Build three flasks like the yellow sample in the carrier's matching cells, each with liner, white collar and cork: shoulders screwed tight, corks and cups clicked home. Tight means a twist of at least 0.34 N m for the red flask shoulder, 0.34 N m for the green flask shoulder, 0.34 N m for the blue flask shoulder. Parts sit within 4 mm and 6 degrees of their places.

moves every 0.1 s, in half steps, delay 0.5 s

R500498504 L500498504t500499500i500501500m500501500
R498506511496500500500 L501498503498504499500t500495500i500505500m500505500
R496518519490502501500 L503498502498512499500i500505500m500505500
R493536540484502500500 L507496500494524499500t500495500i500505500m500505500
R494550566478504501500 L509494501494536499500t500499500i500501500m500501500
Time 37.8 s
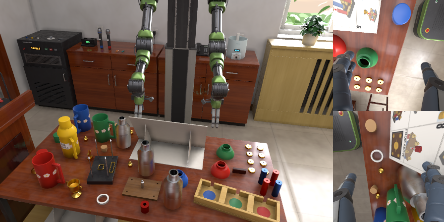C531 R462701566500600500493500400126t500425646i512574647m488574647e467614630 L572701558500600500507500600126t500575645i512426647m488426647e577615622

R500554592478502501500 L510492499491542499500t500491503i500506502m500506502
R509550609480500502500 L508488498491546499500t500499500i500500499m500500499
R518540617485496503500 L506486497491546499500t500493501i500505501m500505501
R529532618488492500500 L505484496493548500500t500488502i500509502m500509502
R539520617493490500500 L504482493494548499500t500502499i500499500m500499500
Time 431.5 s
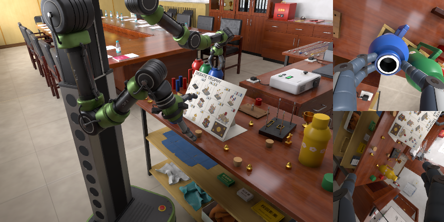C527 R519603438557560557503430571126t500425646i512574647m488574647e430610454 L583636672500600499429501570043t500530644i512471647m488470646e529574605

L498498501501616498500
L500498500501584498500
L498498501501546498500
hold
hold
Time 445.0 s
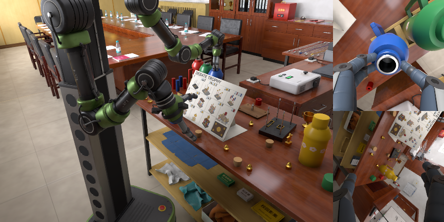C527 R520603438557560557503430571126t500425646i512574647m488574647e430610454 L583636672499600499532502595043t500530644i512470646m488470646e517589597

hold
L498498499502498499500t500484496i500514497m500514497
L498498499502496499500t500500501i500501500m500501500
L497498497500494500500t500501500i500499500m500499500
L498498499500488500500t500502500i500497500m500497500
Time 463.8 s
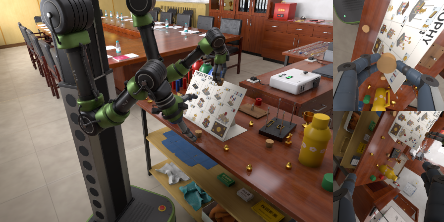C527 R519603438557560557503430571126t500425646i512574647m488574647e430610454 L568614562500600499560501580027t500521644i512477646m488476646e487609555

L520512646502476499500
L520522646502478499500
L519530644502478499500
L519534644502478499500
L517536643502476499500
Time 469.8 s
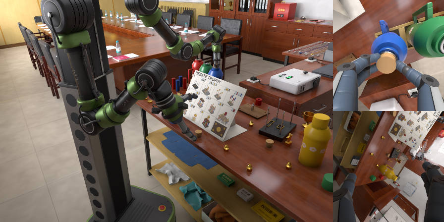C527 R520603438557560557503430571126t500425646i512574647m488574647e430610454 L583631673502600494500506600027t500520644i512476646m488476646e519586600

L496496499t500511501i500490500m500490500
L496476499t500516501i500488500m500489500
L498450499
L488432481502496501500
L474426455507492502500
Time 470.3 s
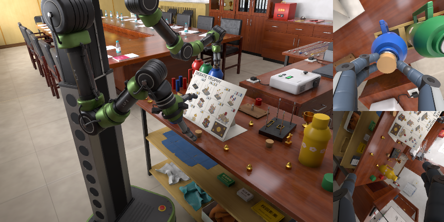C527 R520603438557560557503430571126t500425646i512574647m488574647e430610454 L583631673502600494499506600033t500523644i512474647m488473646e519586600

L466444439507488504500
L466464439507488502500m500499500
L474482455505490503500
hold
hold
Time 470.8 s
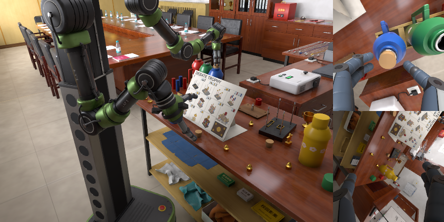C527 R520603438556560557503430571126t500425646i512574647m488574647e430610454 L583626673502600495499505600060t500539645i512462647m488462646e519585600

hold
hold
hold
B501499499
B505494490
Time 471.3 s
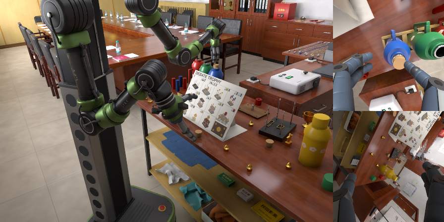C527 R519603438557560557503430571126t500425646i512574647m488574647e430610454 L578618663501600500492500600061t500540645i512461647m488461646e516591593

B512485476
B518475461
B524466448
B529459436
B533454428
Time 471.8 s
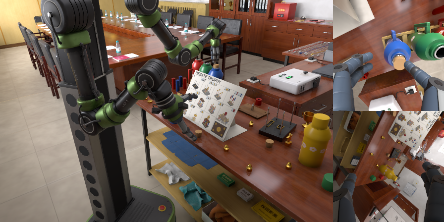C527 R520603438557560556503430571126t500425646i512574647m488574647e430610454 L578618663500600500492500600061t500540645i512461647m488461646e516591593

B534451424
B534450423
B532452425
B530456431
B526462440
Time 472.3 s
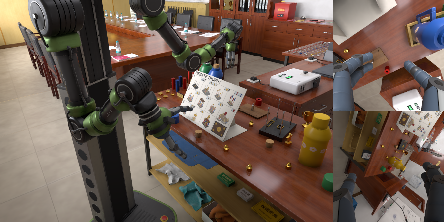C527 R509603409564560548514430570126t500425646i512574647m488574647e423610439 L600618624500600499507501600062t500540645i512462647m488461646e529592563

B521470452
B515479466
B509489482
hold
hold
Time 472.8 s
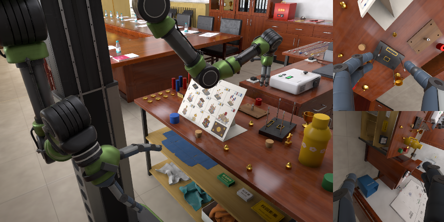C527 R481603362574560529532430564126t500425646i512574647m488574647e405610414 L624618545500600500532500595062t500540645i512461647m488461646e540591507

hold
hold
hold
hold
hold
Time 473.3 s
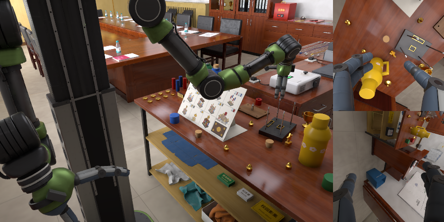C527 R465603346577560521538429560126t500425646i512574647m488574647e396610406 L627618513500600500542500591062t500540645i512461647m488461646e540591484

hold
hold
hold
hold
hold
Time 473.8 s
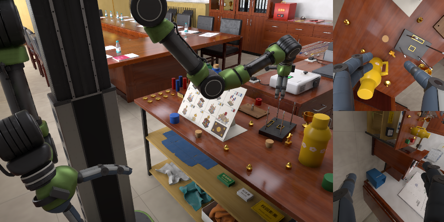C527 R466603347577560521538430560126t500425646i512574647m488574647e397610406 L628618514500600500542500591062t500540645i512461647m488461646e540591484

L496498499
L496508499
L494524500
L493546496
L490566495
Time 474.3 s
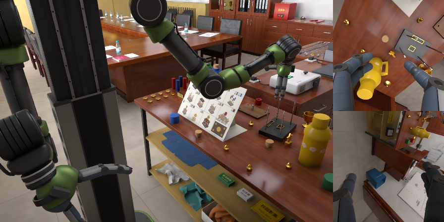C527 R466603347577560521538430560126t500425646i512574647m488574647e397610406 L628618514500600500542500591062t500540645i512461647m488461646e540591484

L487590491500498500500
L485608490
L484622488
L486626489
L489628491
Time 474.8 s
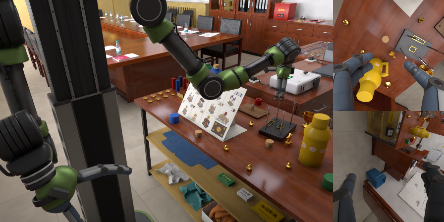C527 R466603347577560521538430560126t500425646i512574647m488574647e397610406 L627622514500600500542500591062t500540645i512461647m488461646e539592483

L490626493501498498500
L492626494
L493620496
L495598497
L496574499
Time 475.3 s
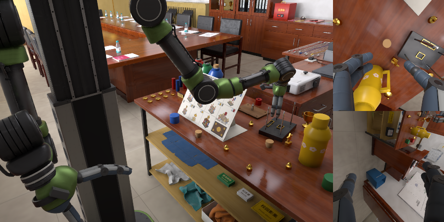C527 R466603347577560521538430560126t500425646i512574647m488574647e397610406 L625643512499600500541501591062t500540645i512461647m488461646e533596482

L496542501
hold
hold
hold
hold
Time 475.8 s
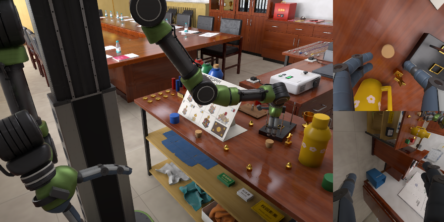C527 R466603347577560521538430560126t500425646i512574647m488574647e397610406 L624669511500600500541500591062t500540645i512461647m488461646e533596481

L498512499t500495500i500505500m500505500
L498528499498500501500
L498546499t500495500i500505500m500505500
L498554501t500495500i500505500m500505500
L496542501t500495500i500505500m500505500
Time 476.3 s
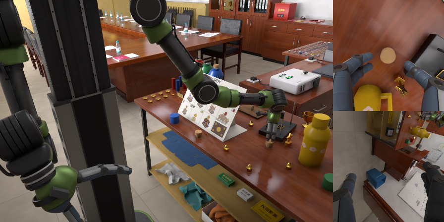C527 R466603347577560521538430560126t500425646i512574647m488574647e397610406 L624674511500600500541500591062t500540645i512461647m488461646e534596482

Lt500495500i500505500m500505500
L496506499t500495500i500505500m500505500
Lt500495500i500505500m500505500
Lt500495500i500505500m500505500
Lt500495500i500505500m500505500
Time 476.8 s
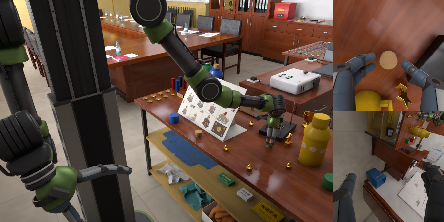C527 R466603347577560521538430560126t500425646i512574647m488574647e397610406 L624682511500600500541501591049t500534645i512467647m488467646e537594482

Lt500495500i500505500m500505500
Lt500501500i500502500m500505500
Lt500495499i500504499m500503499
L498498501500498500500t500482494i500513496m500512496
Lt500470487i500522492m500520492
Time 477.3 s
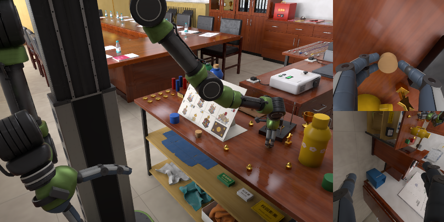C527 R466603347577560521538430560126t500425646i512574647m488574647e397610406 L624684510500600499541501591035t500526645i512474647m488474646e539593482

L498496501500500500500t500468484i500525490m500524490
Li500526490m500525490
L498492501t500471486i500527489m500526490
L498472501
L498444501
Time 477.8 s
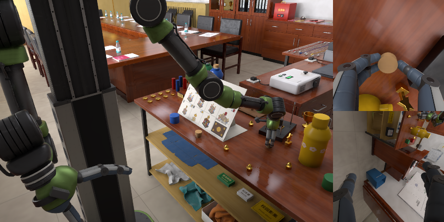C527 R466603347577560521538430560126t500425646i512574647m488574647e397610406 L624684510500600499540501592030t500523645i512477647m488477646e539593482

L498408501
L496380499
L496360501
L496352499
L496352501
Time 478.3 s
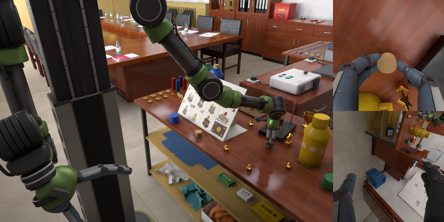C527 R466603347577560521538430560126t500425646i512574647m488574647e397610406 L624682510500600500540501591028t500521644i512477646m488477646e538593482

L498350501
L498350501
L498350501
L498352501
L498356501
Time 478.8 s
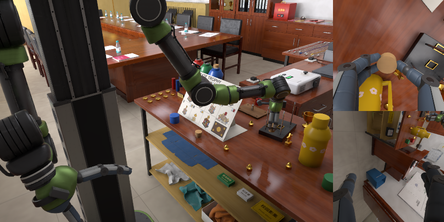C527 R466603347577560521538430560126t500425646i512574647m488574647e397610406 L624657510500600500540500592028t500521644i512477646m488477646e532597481

L498376501
L498402501
L498440501
L496468501
hold
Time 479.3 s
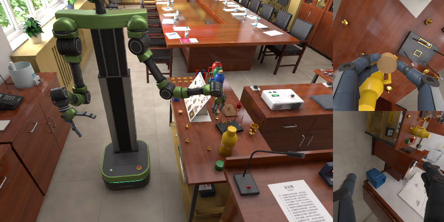C539 R382718483578560483562430535126t500425646i512574647m488574647e348725567 L598742553500600500579500562028t500521644i512477646m488477646e505711570

hold
hold
hold
hold
B499501501
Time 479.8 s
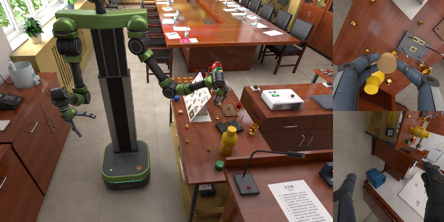C539 R382718483578560482562430535126t500425646i512574647m488574647e348725567 L598727553500600500579501562028t500521644i512477646m488477646e510707568

L497498500t500472487m500527489 B493503502
B485507505
B476512508
L500498511 B468517512
B460520515
B453523517
B448526519
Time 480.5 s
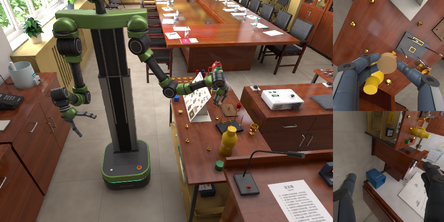C539 R382719483578560483562430535126t500425646i512574647m488574647e348725568 L598727554500600500578500562028t500521644i512477646m488477646e510707569

B443529520
B439530522
B435531523
B434532524
B433533524
